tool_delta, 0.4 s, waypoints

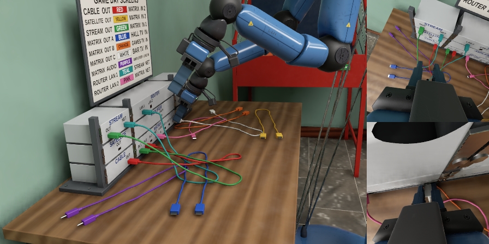R -43 406 1347, -49 85 16, 31 0 95, 19. L -30 192 911, -57 82 8, 14 0 99, 27. Base. Camera 446, -2 30 95, 100 6 0

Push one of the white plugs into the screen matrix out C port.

R504500502500502500481 L501500502500500500500 B500500500
